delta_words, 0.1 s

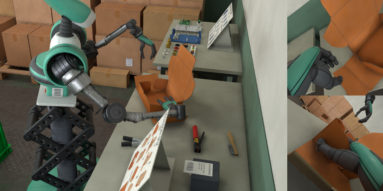R 143 990 1530, 3 88 47, -40 -42 82, 40, tips 85 64 84, 26 143 97, 3 96 128, -18 145 97, -45 126 81. L 36 799 1896, -1 99 -14, -99 0 11, 31, tips 15 -23 125, 21 -69 126, 4 -70 126, -12 -70 122, -28 -73 109. Base. Camera 993, 1 49 87, 100 -2 0

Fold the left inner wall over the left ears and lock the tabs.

R left 6 down 15 away 10 tipnear 1 ccw 3 tipleft 3 open 2t500500500i500504494m500500500r500499501l496502495 L right 2 down 2 away 1 tipaway 0 open 1t500500500i500500500r500500500l500500500 B500500500
